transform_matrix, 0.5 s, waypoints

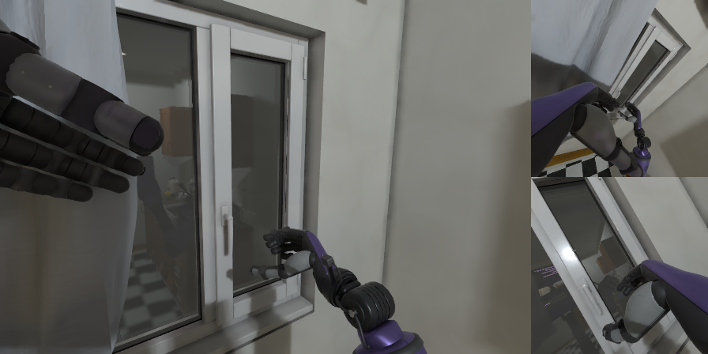R 764 -498 1374, 83 51 -24, 56 -76 33, 106, tips 26 16 218, 37 148 219, 7 148 219, -22 148 213, -49 153 191. L 428 -98 1728, -19 -86 -47, -98 14 14, 168, tips 26 19 216, 37 -182 218, 7 -183 219, -22 -184 213, -49 -181 180. Camera 113 -52 1740, 81 -56 -16, -56 -83 1
right matrix: 0.013 0.560 0.828 0.764 0.406 -0.760 0.508 -0.498 0.914 0.330 -0.237 1.374; gripper: 0.106; thumb: 0.026 0.016 0.218; index: 0.037 0.148 0.219; middle: 0.007 0.148 0.219; ring: -0.022 0.148 0.213; little: -0.049 0.153 0.191
left matrix: 0.055 -0.980 -0.190 0.428 -0.486 0.140 -0.863 -0.098 0.872 0.140 -0.469 1.728; gripper: 0.168; thumb: 0.026 0.019 0.216; index: 0.037 -0.182 0.218; middle: 0.007 -0.183 0.219; ring: -0.022 -0.184 0.213; little: -0.049 -0.181 0.180

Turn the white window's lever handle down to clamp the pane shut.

right matrix: 0.010 0.571 0.821 0.720 0.515 -0.706 0.485 -0.513 0.857 0.418 -0.301 1.376; ring: -0.022 0.149 0.213; little: -0.048 0.153 0.191
left matrix: 0.055 -0.980 -0.189 0.428 -0.488 0.139 -0.862 -0.099 0.871 0.140 -0.470 1.728; thumb: 0.026 0.018 0.216
